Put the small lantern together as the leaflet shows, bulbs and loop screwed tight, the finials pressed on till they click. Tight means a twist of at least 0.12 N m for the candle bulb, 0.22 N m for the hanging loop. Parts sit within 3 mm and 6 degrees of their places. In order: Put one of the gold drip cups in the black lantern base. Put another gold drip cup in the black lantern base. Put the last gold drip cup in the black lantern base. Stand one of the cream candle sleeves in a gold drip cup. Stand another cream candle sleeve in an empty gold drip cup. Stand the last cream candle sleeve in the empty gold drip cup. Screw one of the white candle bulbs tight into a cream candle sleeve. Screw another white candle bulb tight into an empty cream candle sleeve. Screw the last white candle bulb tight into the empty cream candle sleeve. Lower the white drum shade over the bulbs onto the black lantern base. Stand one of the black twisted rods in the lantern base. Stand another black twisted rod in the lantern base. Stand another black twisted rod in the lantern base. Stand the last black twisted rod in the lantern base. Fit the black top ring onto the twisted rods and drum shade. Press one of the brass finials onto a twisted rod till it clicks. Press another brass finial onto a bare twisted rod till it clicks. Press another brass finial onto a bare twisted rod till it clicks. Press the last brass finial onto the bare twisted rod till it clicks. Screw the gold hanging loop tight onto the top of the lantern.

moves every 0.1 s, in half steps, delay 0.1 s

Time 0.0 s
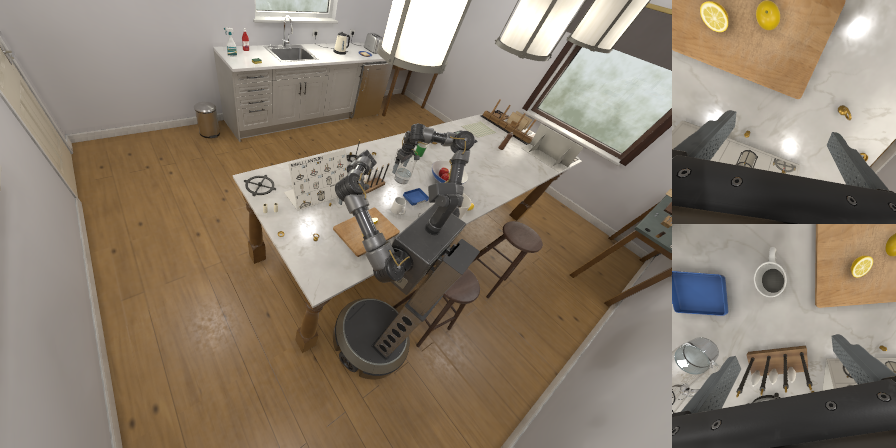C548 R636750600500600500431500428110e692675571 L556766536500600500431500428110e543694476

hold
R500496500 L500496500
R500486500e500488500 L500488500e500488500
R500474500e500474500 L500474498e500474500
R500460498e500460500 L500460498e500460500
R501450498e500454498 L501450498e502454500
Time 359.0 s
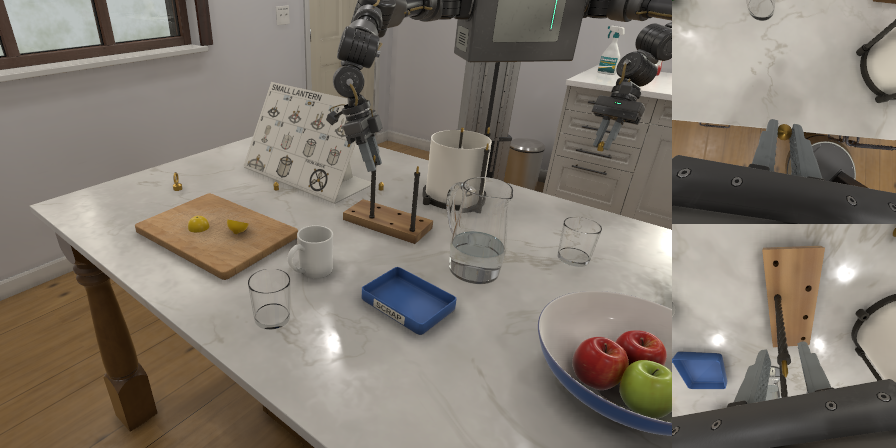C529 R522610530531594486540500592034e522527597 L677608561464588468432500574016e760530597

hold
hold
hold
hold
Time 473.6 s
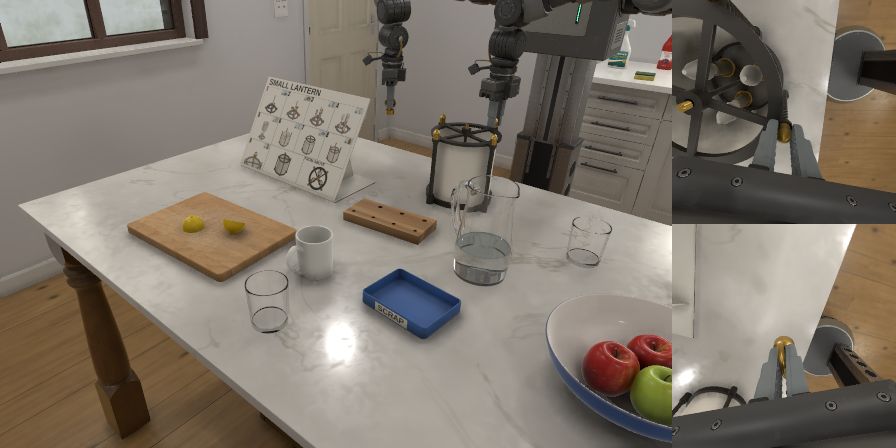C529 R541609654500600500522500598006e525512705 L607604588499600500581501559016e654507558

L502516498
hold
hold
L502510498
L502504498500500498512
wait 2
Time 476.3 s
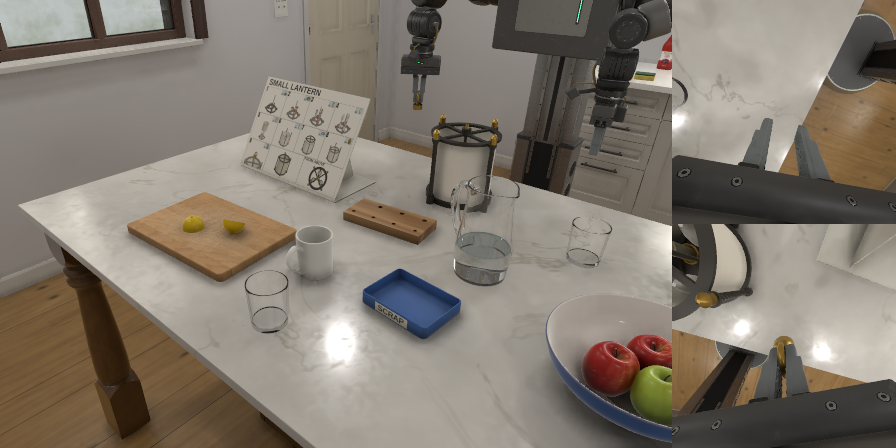C529 R558595618500600500401500512006e536499670 L662609550500600501554499584028e712511532

R527478448500428500500
R527478446500426500500
R527480448500428500500
R529480446498428500500
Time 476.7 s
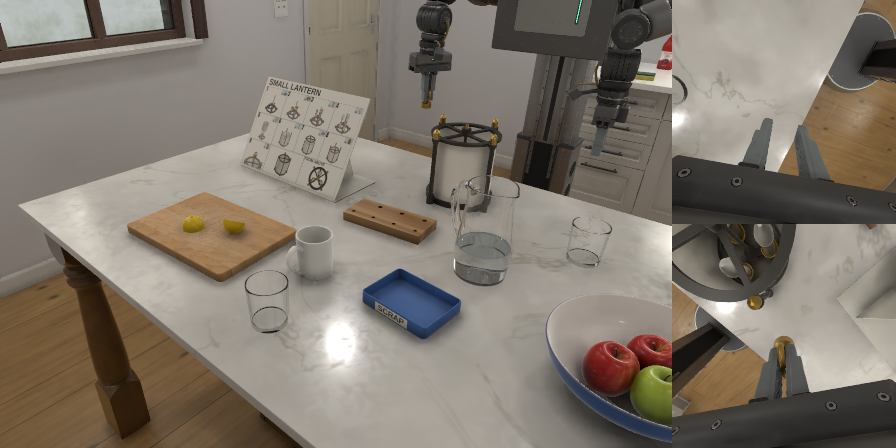C529 R563591608500600500407500463006e542494660 L663609550500600501554499584028e713511532

R529486448498428500500
R529492448500428500500e544482454
R527498448500428500500
R527498446500428500500
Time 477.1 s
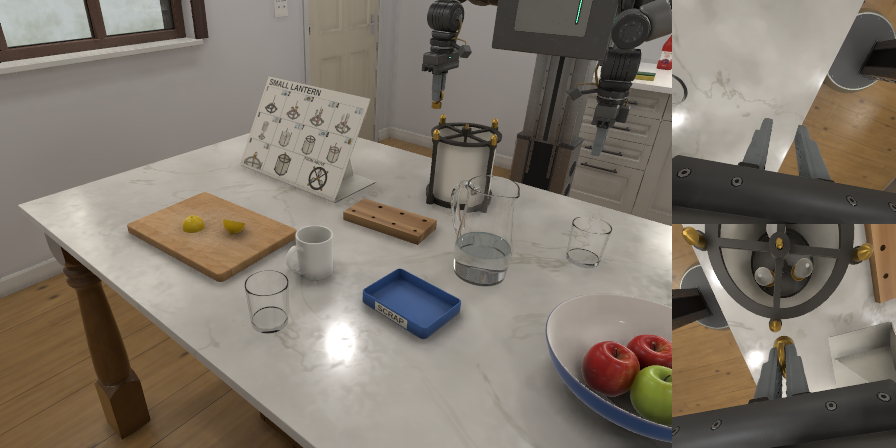C529 R569589598500600500435500424006e550491651 L663609550500600501554499584028e713511532

R527500448500428500500
R527498448500428500500
R527498450498428500500
R527498448498430498500
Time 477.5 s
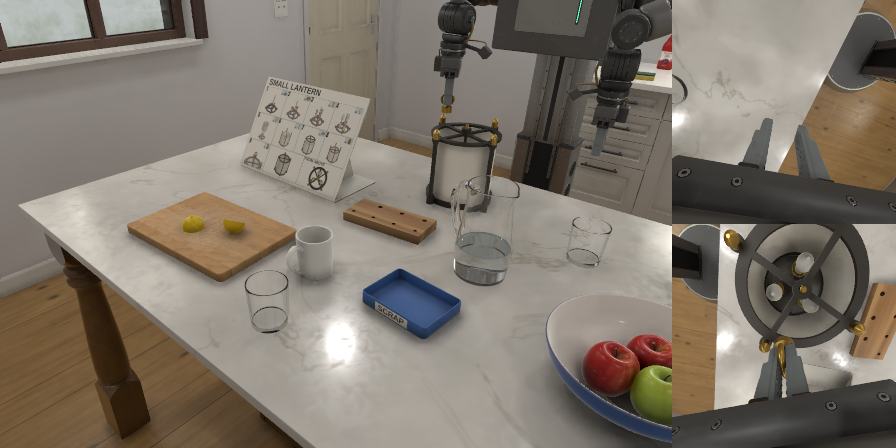C529 R574589587500600500479500402006e560490642 L663609550500600501554499584028e713511532

R524500452500434500500
R522500456500440500500
R520498464498450500500
R514498472498460500500
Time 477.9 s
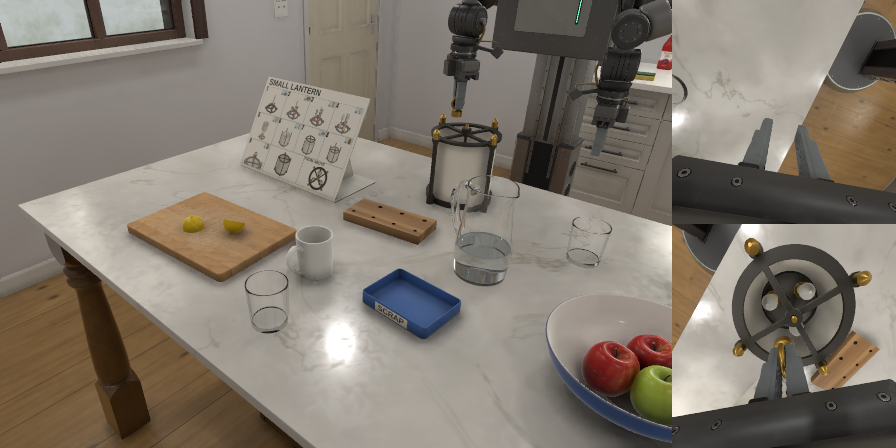C529 R579589578500600500523500403006e569490635 L663609550500600501554499584028e713511532

R510498480500472500500
R506500488500482500500
R504500494500490500500
hold
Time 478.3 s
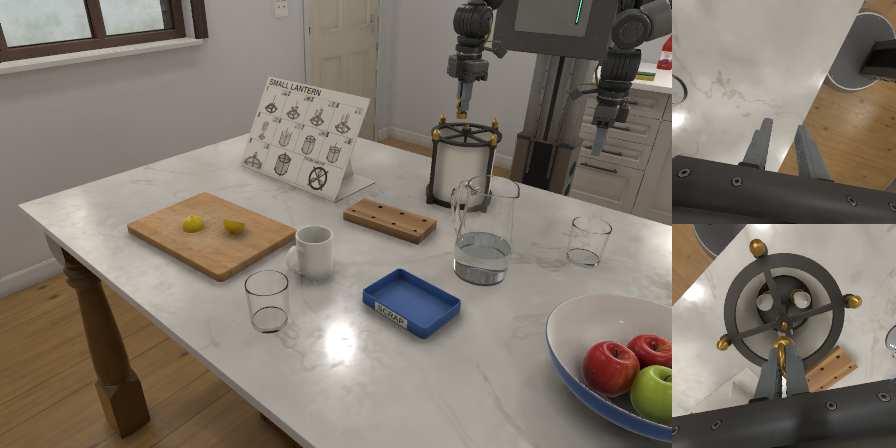C529 R581588574500600500540500408006e574490632 L663609550500600501554499584028e713511532

hold
hold
R502500502
R504504502
R508506504
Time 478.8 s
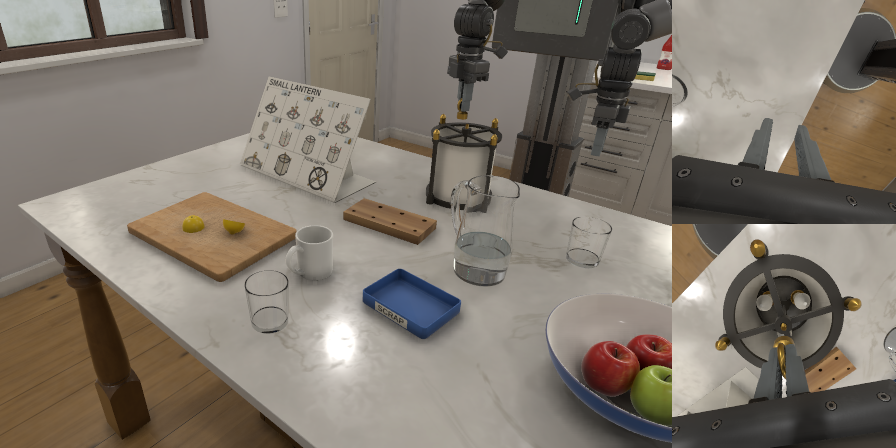C529 R581589574500600500541500409006e575490631 L663609550500600501554499584028e713511532

R510508504
R510506502
R510508502
R510506502
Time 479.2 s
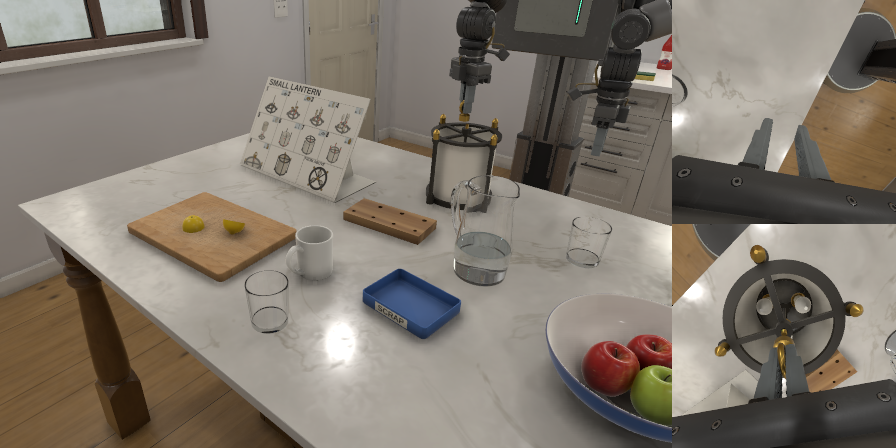C529 R583590574500600500541500409006e575490631 L663609550500600501554499584028e713511532

R510508504
R508506502
R506508502
R504508502
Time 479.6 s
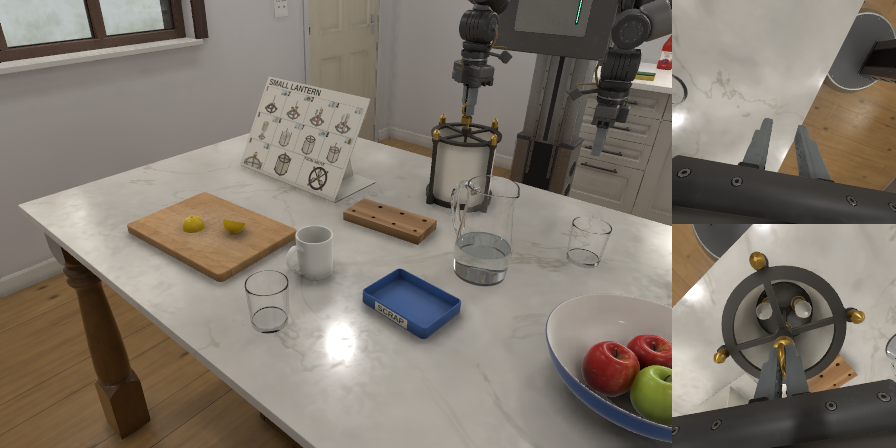C529 R585592575500600500541500409006e575491631 L663609550500600501554499584028e713511532

R502512502
R500512502
R500500500
hold
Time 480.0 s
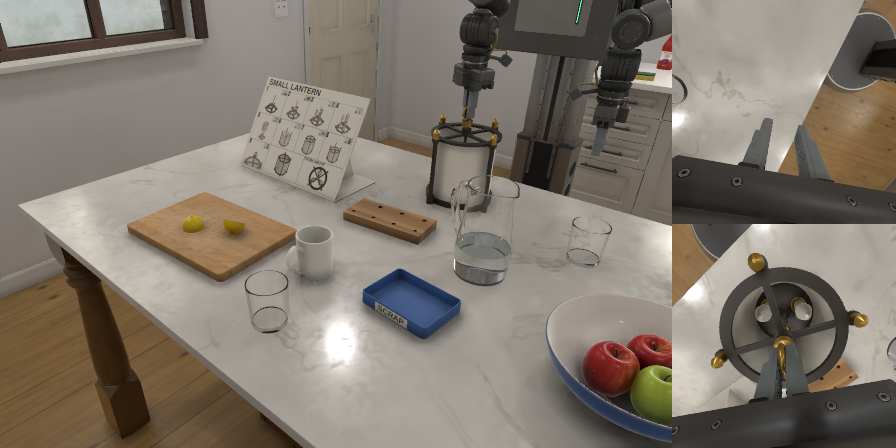C529 R585594575500600500541500409006e575493630 L663609550500600501554499584028e713511532

hold
R500498502
hold
hold
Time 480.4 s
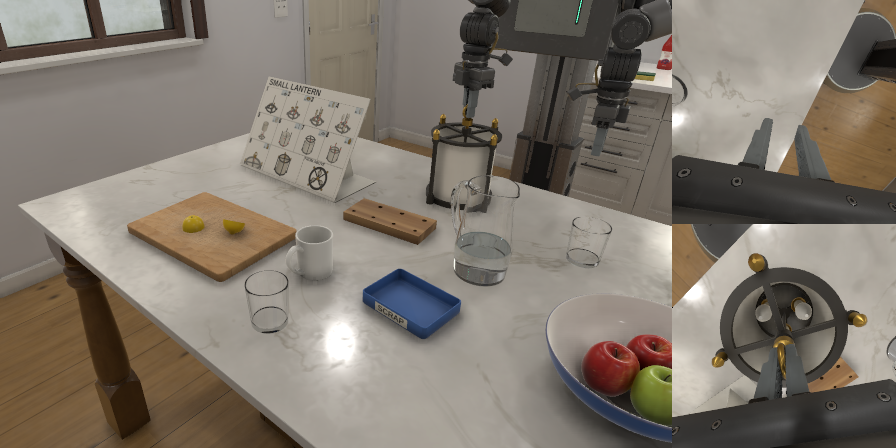C529 R585593575500600500541500409006e575492630 L663609550500600501554499584028e713511532

hold
R500496500
R498494500
hold
R500502500
R500506500
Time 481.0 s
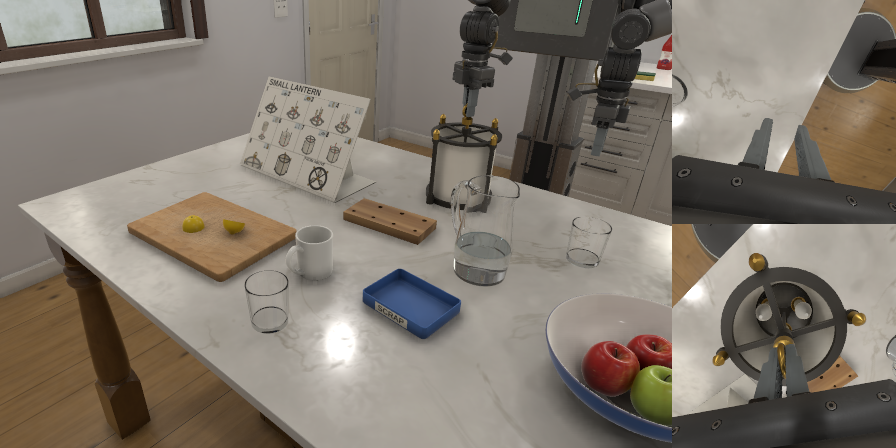C529 R585593575500600500541500409006e575492630 L663609550500600501554499584028e713511532

R500510502
R500510502
R500498500
hold
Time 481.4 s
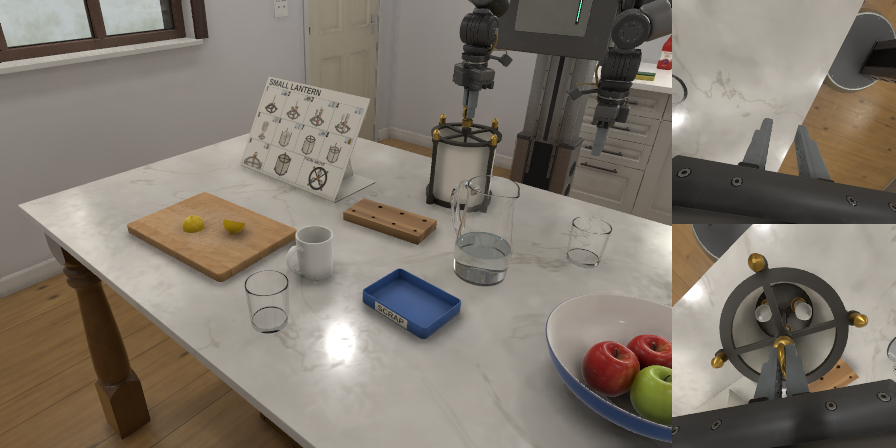C529 R585594575500600500541500409006e575493630 L663609550500600501554499584028e713511532

hold
hold
hold
hold
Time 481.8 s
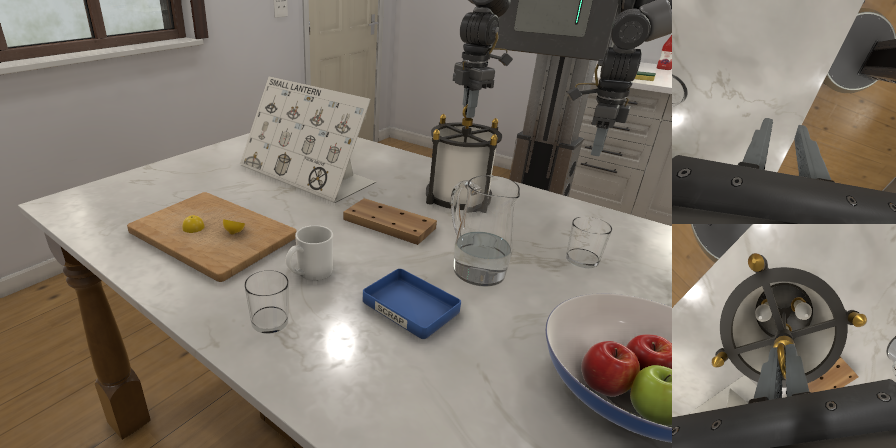C529 R585593575500600500541500409006e575492630 L663609550500600501554499584028e713511532

hold
R498502502
R498504502
R498508502
hold
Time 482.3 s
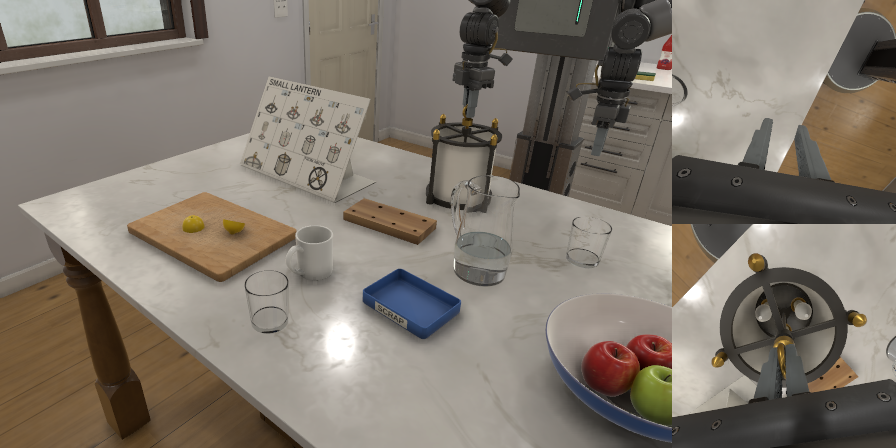C529 R585593575500600500541500409006e575492630 L663609550500600501554499584028e713511532

hold
R498500500
R498502500
R498506500
R498508500
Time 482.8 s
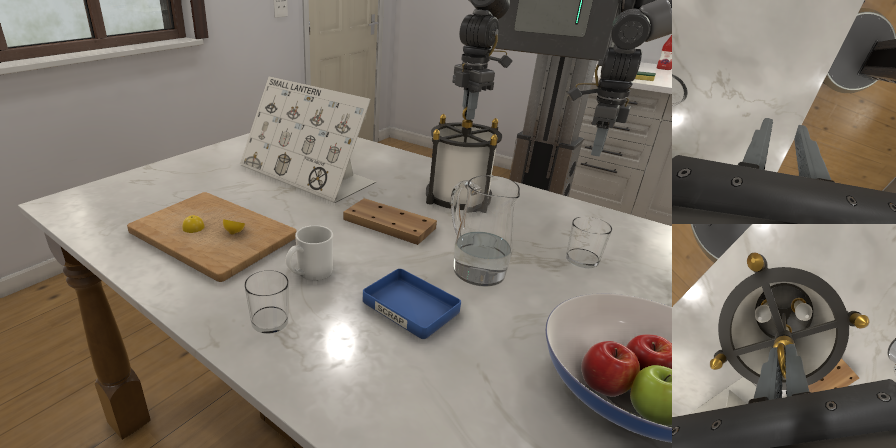C529 R585594575500600500541500409006e575493630 L663609550500600501554499584028e713511532

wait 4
R498506500
R496506498
R496506500
R494506502
R496506502
